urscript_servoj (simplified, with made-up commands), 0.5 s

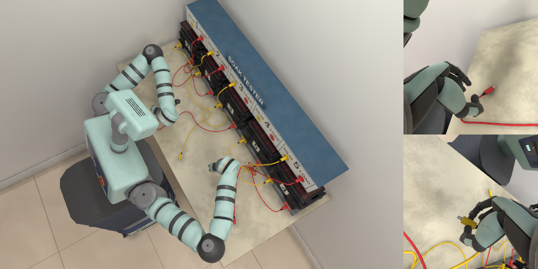R joints 124 96 -95 125 -79 80 54, 457 -238 108, 51 2 -86, -71 58 -41, 2, tips 15 28 89, 18 47 92, 6 38 52. L joints 120 48 -84 133 -114 142 12, 347 156 85, 30 20 -93, 63 -77 4, 12, tips 14 -22 90, 14 -57 92, 5 -36 62. Torso joints 110. Base. Camera 207 -456 1265, 20 32 -93, 87 -49 2
right: servoj([2.1633, 1.6725, -1.6664, 2.1785, -1.3871, 1.4017, 0.9482])
right: rq_move(250)
right: set_thumb([0.015, 0.028, 0.089])
right: set_index([0.018, 0.047, 0.092])
right: set_middle([0.006, 0.038, 0.052])
left: servoj([2.1026, 0.8335, -1.4698, 2.3196, -1.9833, 2.4782, 0.2022])
left: rq_move(216)
left: set_thumb([0.014, -0.022, 0.090])
left: set_index([0.014, -0.057, 0.092])
left: set_middle([0.005, -0.036, 0.062])
set_torso([0.110])
set_base([0.000, 0.000, 0.0000])

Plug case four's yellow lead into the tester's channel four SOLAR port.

right: servoj([2.2443, 1.5549, -1.6132, 2.1180, -1.5137, 1.5606, 0.4771])
right: rq_move(255)
right: set_thumb([0.017, 0.037, 0.086])
right: set_index([0.017, 0.037, 0.085])
left: servoj([2.0443, 0.8266, -1.4891, 2.3714, -1.9893, 2.4782, 0.2845])
left: set_thumb([0.013, -0.021, 0.090])
set_torso([0.111])
set_base([0.000, 0.000, 0.0001])
